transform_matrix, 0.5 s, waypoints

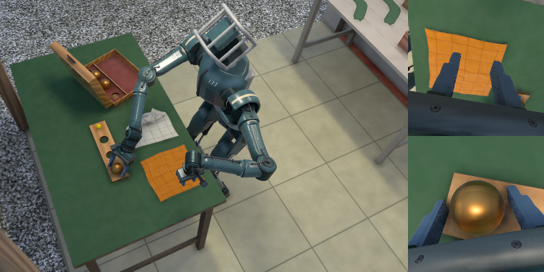R 638 99 35, 58 26 -77, 41 -91 0, 77. L 394 393 238, 0 -9 -100, 100 -1 0, 40. Base. Camera 789 1070 1748, -31 -47 -83, -89 45 8
right matrix: 0.702 0.411 0.582 0.638 0.314 -0.912 0.265 0.099 0.639 -0.003 -0.769 0.035; gripper: 0.077
left matrix: 0.006 1.000 0.004 0.394 0.996 -0.006 -0.090 0.393 -0.090 0.005 -0.996 0.238; gripper: 0.040
base: 0.000 0.000 0.000

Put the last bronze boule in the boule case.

right matrix: 0.702 0.410 0.583 0.639 0.313 -0.912 0.265 0.100 0.640 -0.003 -0.768 0.033; gripper: 0.037
left matrix: 0.005 1.000 0.005 0.394 0.996 -0.004 -0.087 0.393 -0.087 0.005 -0.996 0.238
